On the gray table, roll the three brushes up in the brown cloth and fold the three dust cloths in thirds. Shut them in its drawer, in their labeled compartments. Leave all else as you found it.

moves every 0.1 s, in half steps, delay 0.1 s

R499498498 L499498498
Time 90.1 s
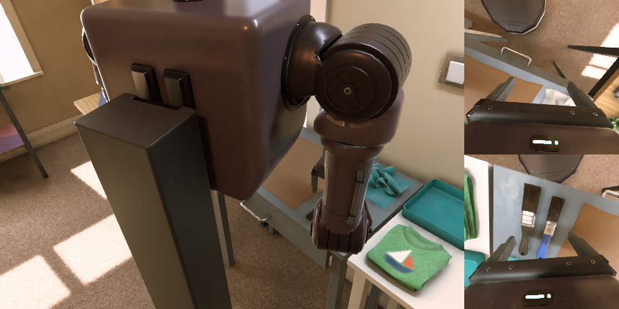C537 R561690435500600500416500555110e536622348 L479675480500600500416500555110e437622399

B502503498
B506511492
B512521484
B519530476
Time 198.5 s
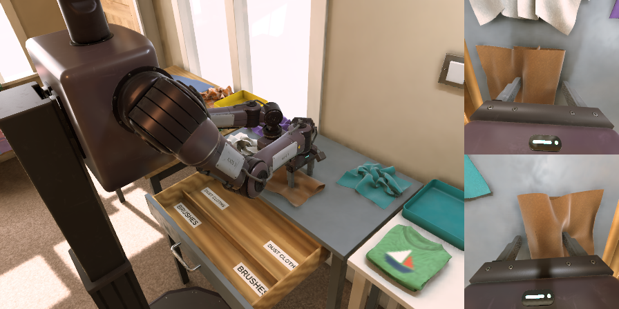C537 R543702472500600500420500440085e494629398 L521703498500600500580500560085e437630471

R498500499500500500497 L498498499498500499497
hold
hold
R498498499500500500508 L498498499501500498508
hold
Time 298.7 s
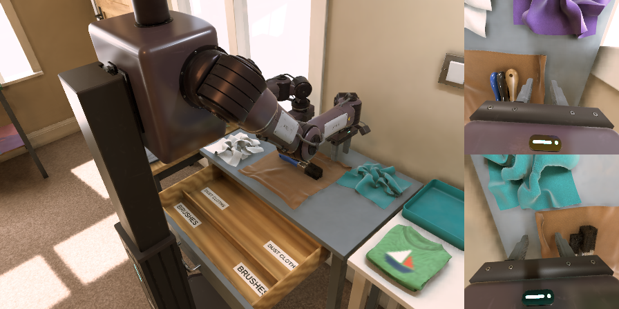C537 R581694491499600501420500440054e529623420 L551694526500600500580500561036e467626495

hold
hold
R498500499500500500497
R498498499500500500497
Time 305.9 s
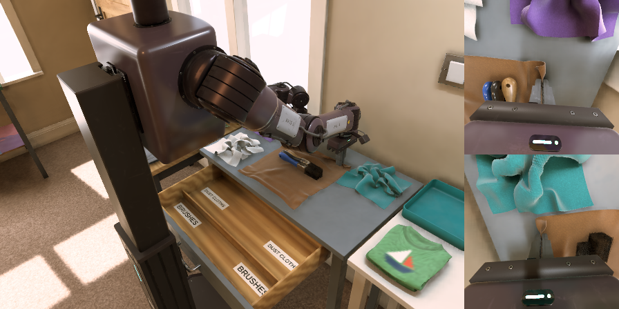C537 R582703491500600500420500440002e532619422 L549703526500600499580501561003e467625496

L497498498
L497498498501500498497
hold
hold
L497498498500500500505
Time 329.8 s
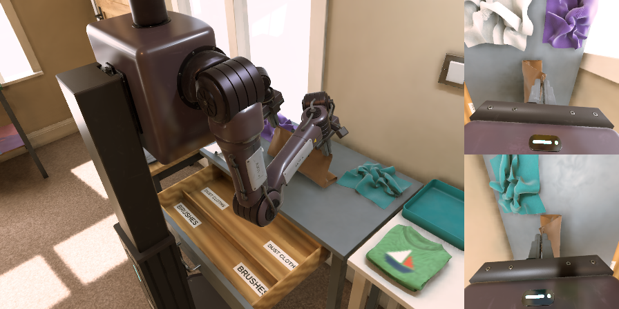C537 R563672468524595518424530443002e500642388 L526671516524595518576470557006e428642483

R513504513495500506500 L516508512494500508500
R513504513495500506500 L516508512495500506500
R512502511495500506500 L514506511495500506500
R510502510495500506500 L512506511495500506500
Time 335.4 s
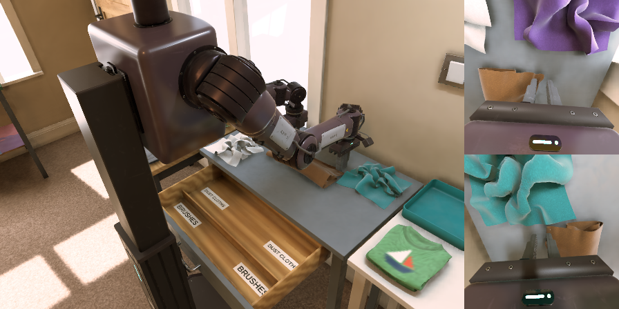C537 R581701483497600498420496440018e526626417 L545701530497600497580504560020e466626495

R496472499504500495500 L497470498505500494500
R487468500 L494468488
R476464502 L495464481
R472462504 L493462477
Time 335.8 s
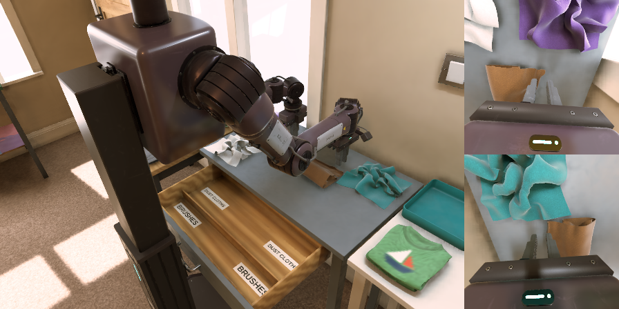C537 R579693483500600500420500440018e522630414 L545693528501600500580500560020e461630492

R473466502 L490466477
R483478499 L491478486
R491492498 L496492495
hold
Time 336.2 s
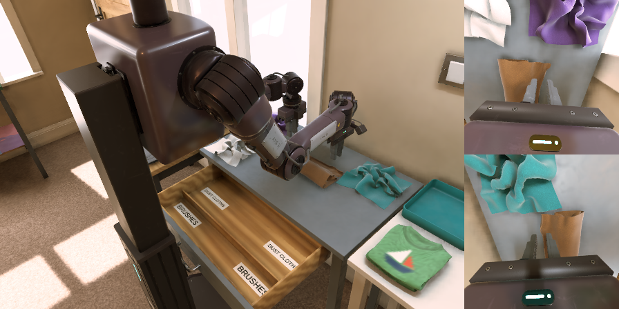C537 R575688483500600500420500440018e519631414 L543689525500600500580500560020e460632490

hold
hold
hold
R478498496501500498540 L489498482500500500540
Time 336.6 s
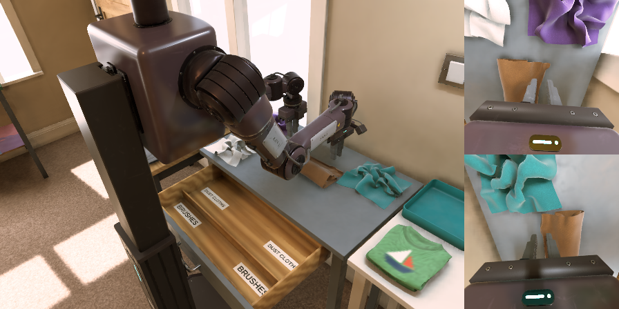C537 R575689484499600500420499440018e519631414 L544689526500600500580500560020e460632490

R461500495501500498540 L481500465500500500540
R452502494500500500540 L477500457500500500540
R453500492500500500540 L477500457500500500540
R454502495500500500540 L480502460500500500540
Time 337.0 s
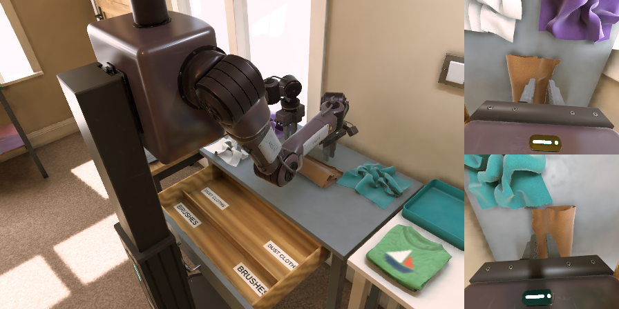C537 R566689482500600500420500440030e512635411 L540689517500600500580500560041e454635485

R455502496500500500540 L480504460500500500540
R456502494500500500540 L479502459500500500530
R459502494500500500528 L479500461
R474500495 L487500477
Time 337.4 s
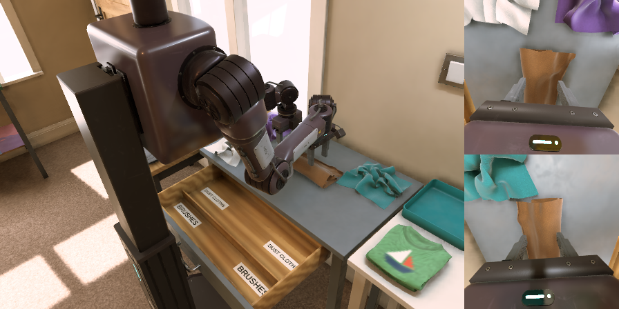C537 R558690482500600500420500440068e508637408 L536689510501600500580500560073e450638482

L496500492
hold
R500500500
hold
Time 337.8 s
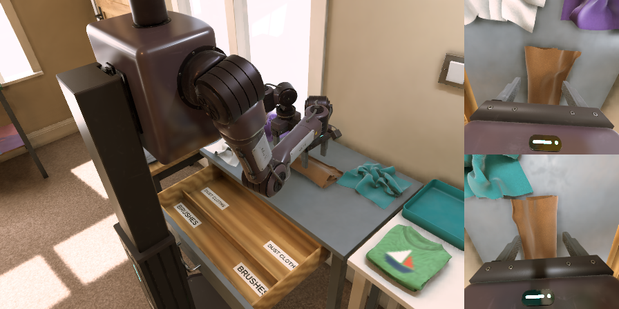C537 R556690482500600500420500440086e506638407 L535690508500600500580500560086e448638481

hold
hold
hold
hold
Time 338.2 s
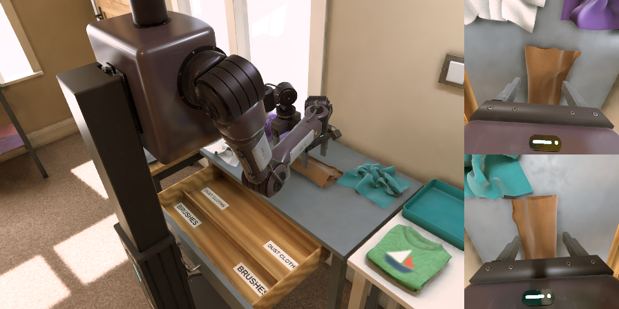C537 R556690482500600500420500440086e506638407 L535690508500600500580500560086e448638481

hold
hold
hold
L500500500
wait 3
R500502500 L497500498
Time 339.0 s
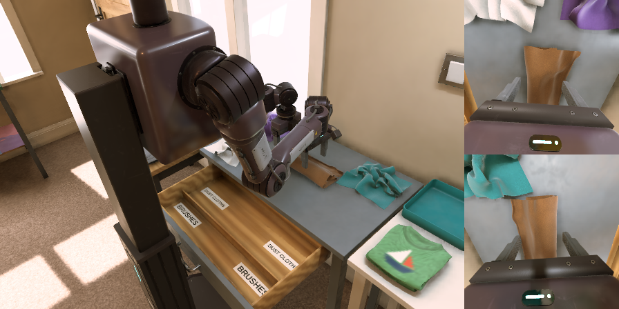C537 R556690482500600500420500440086e506638407 L535690508500600500580500560086e449638481

R498506499 L497504498
R498508499 L497510500
R500510497 L497512500
R500510497 L497510498
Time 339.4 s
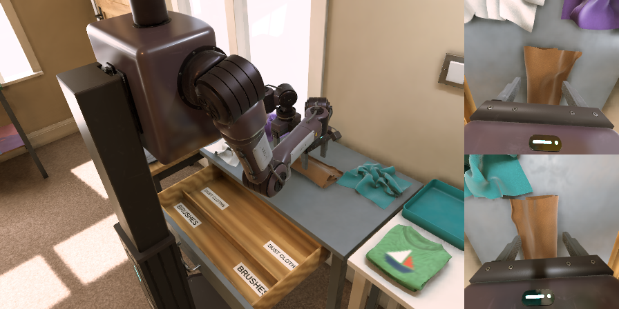C537 R556691482500600500420500440086e507638407 L535692508500600500580500560086e448638481

R497510498 L497508498
R496510499 L498510499
R498510499 L498510499
R498508499 L498510499
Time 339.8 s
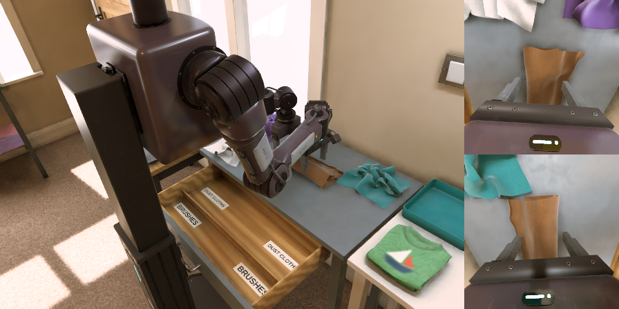C537 R556694481500600500420500440086e507638406 L535694508500600500580500560086e448638481

R498508499 L497510498
R498510499 L497508498502500501500
R498510499 L497510498
R497510498 L498510499500500500500
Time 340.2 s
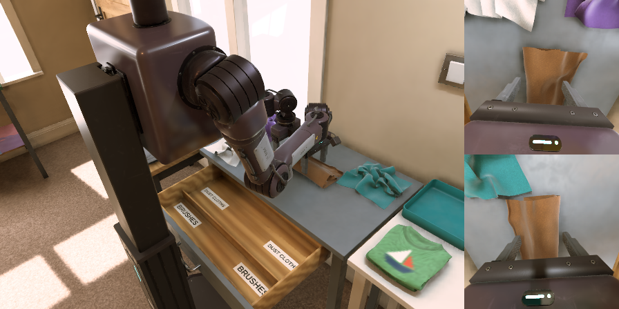C537 R556697481500600500420500440086e508638406 L535697508500600501580500560086e448638482

R497510498 L498510499
R498510499 L498508499
R498510499 L498508499
R500510497 L498510499
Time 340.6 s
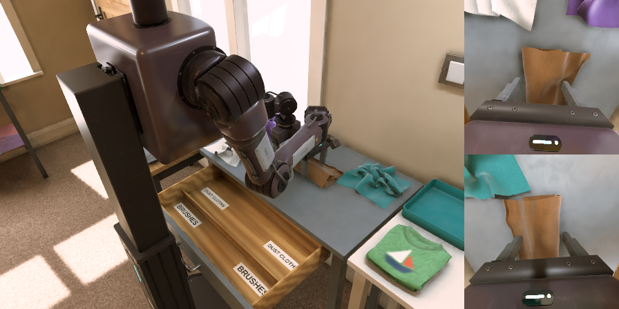C537 R556699481500600500420500440086e508638405 L535699508500600500580500560086e448638482

R500510497 L498510499
R498508499 L497510498
R497510500 L497510498
R497510498 L498508499
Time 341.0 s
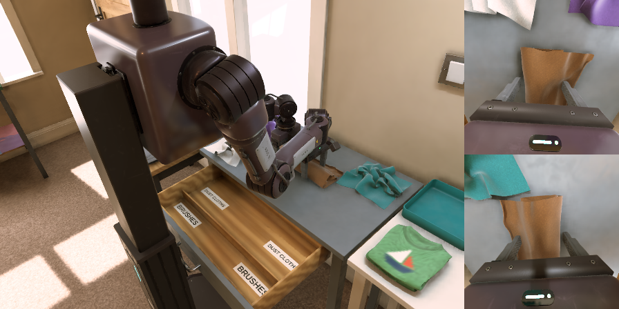C537 R556701481500600500420500440086e509638405 L535701507500600500580500560086e448638483

L498504499
R498500499
hold
hold
R498498499500502500497 L497498500500500500497
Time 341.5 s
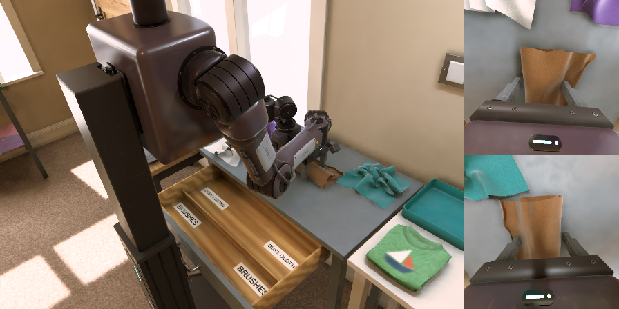C537 R556703481500600500420500440086e509638405 L535703507500600500580500560086e448638483

L497498500500500500508
hold
R497498500500500500497
L498498499500500500497
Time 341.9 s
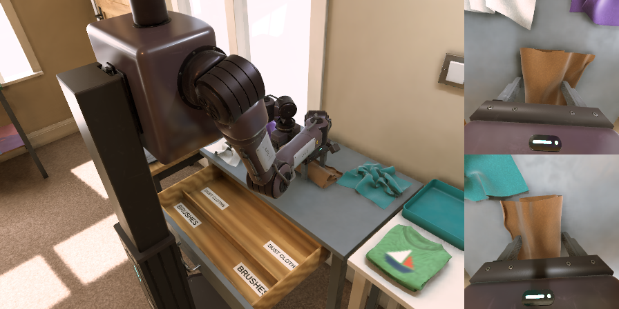C537 R556703481500600500420500440080e509638405 L535702508500600500580500560084e448638483

R498498499500500500497
hold
R498498499500500500497 L498500499500500500508
L498500499500500500497
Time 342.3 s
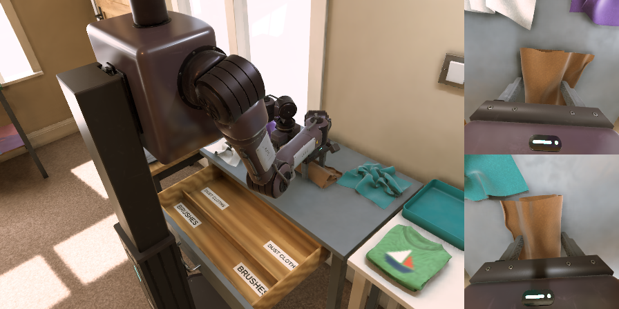C537 R556703481500600500420500440074e509638405 L535702508500600500580500560081e448638483

R498498499500500500497 L498498499
hold
R498498499501500498497
L498498499500500500497
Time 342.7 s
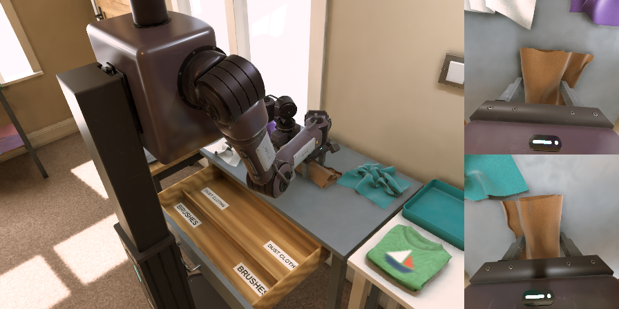C537 R556703481500600500420500440068e509638405 L535703508500600500580500560078e448638483

R498500499500500500497
L498498499500500500497
R498498499500500500497
L498500499500500500497
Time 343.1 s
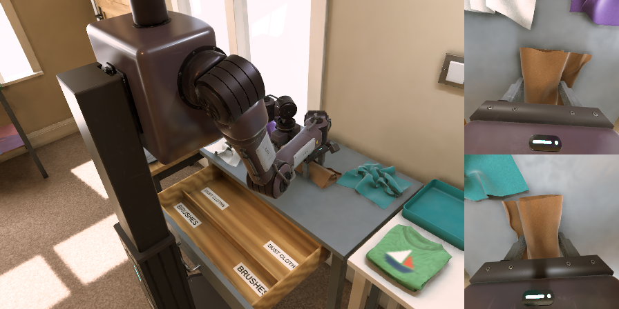C537 R556703481500600500420500440062e509638405 L535702508499600500580500560072e448638483

R498498499500500500497
L498498499500500500497
R498498499500500500497
L498498499500500500497
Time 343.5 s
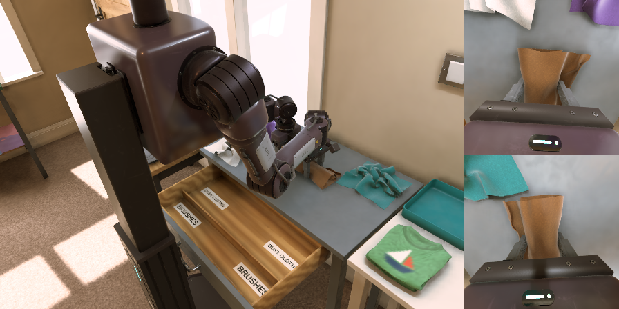C537 R556703481500600500420500440057e509638405 L535703508499600500580501560066e448638483

R498498499500500500497
L498498499500500500497
hold
hold
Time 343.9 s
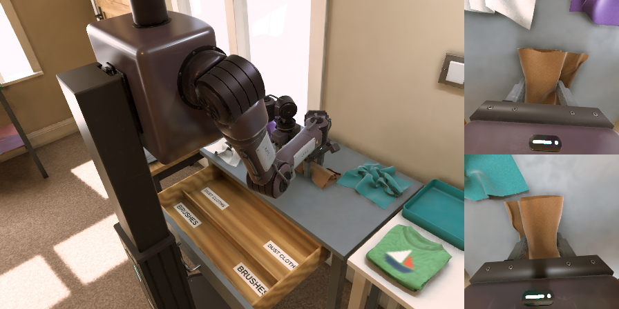C537 R556703481500600500420500440056e509638405 L535702508499600500580501560062e448638483

hold
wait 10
L497498498500500500497
hold
hold
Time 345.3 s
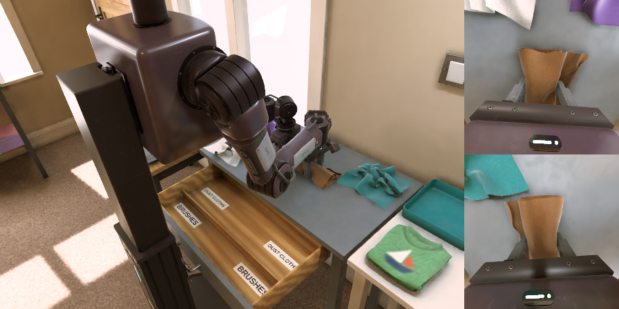C537 R556703481500600500420500440056e509638405 L535702508499600500580500560062e448638483

L498500499
hold
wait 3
R497492498 L497492498
R495484496 L495484496
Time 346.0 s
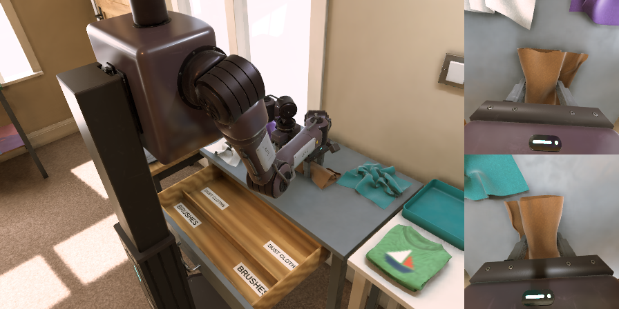C537 R556702481500600500420500440056e509638405 L535702508499600500580500560061e448638483

R495480496 L495480496501498498500
R495480496 L495478496
R495478496 L495480496
R494478495 L495480496
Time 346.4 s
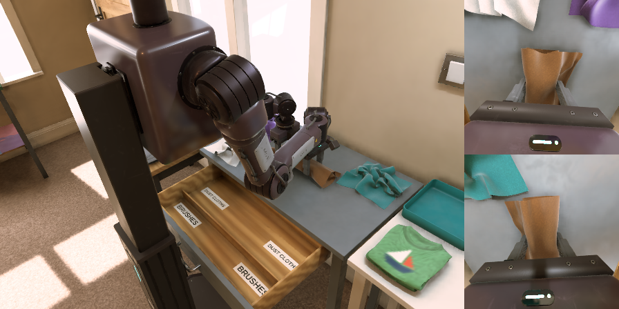C537 R555698481500600500420500440056e507638405 L534698507500600501580500560061e447639482

R489478492 L489478492
R481478488 L481476485
R477478485500500500500 L477478485
R475478483500500500497 L477478485500500500497
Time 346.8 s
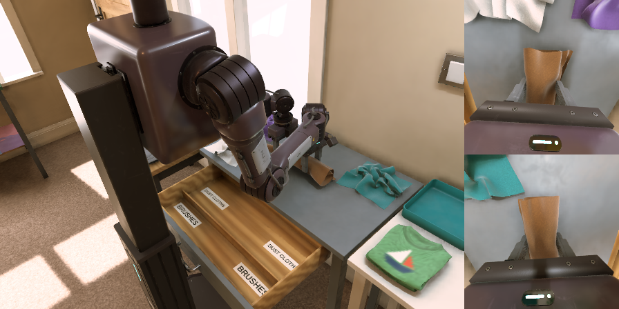C537 R552693479500600500420500440054e503640403 L531693505500600501580500560059e443640480

R477480485 L478480486
R500500500500500500500 L500500500
hold
R508504503500500500497 L505504504500500500497
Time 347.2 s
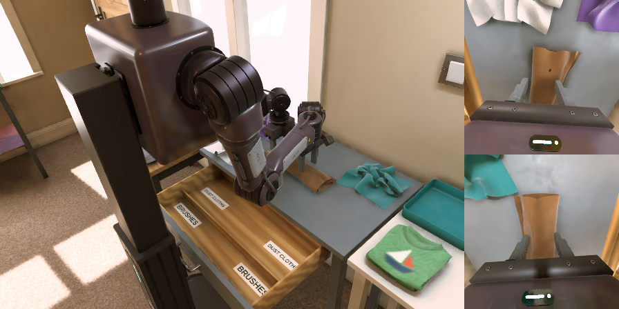C537 R551692478500600500420500440052e502640402 L530693504500600500580500560056e443640479

hold
R495498496500500500497 L497498498500500500497
R495498496 L497498498
R498498499500500500497 L498498499500500500497
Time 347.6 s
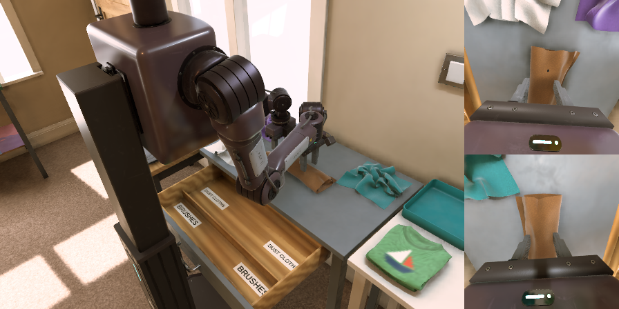C537 R551692478500600500420500440046e502640402 L530693504500600500580500560050e442640479

hold
R500500500500500500497 L500498500500500500497
R498498499
R497498498500500500497 L498498499501500498497
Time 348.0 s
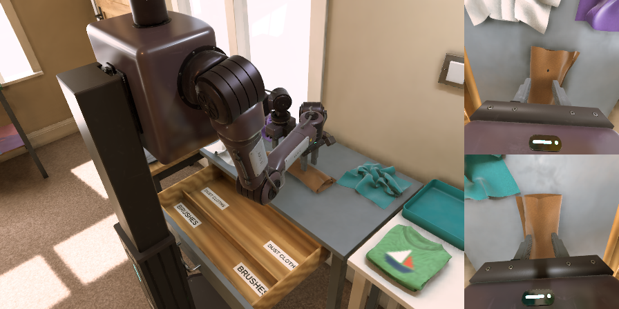C537 R551693478500600500420500440040e502640402 L530692504500600500580500560044e443640479

hold
R498498499500500500497 L497500498500500500497
hold
R500498500501500498497 L498500499500500500497
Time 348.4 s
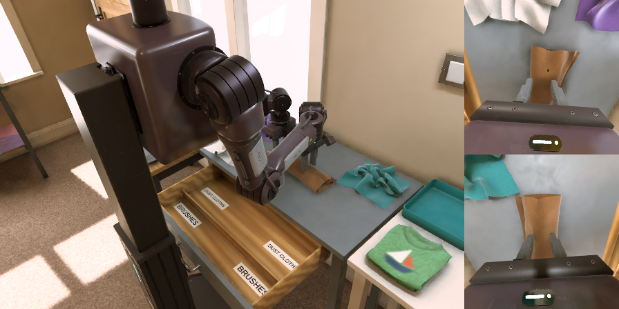C537 R551692478500600500420500440034e502640403 L530693504500600500580500560038e442640479

hold
R497500498500500500497 L497498500500500500497
hold
R498498499500500500497 L498498499500500500497
